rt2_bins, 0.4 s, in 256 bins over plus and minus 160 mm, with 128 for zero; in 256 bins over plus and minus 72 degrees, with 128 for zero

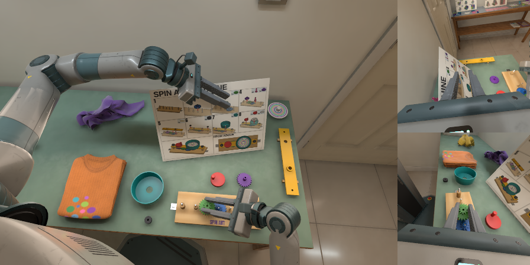R 367 -73 66, -15 77 -62, 98 19 0, 27. L 652 28 258, 40 -70 -60, -87 -50 1, 30. Base. Camera 217 -143 832, 43 27 -86, 52 -86 -2

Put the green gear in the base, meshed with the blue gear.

0 128 128 124 128 128 128 255 128 128 128 128 128 128 196 128 128 128
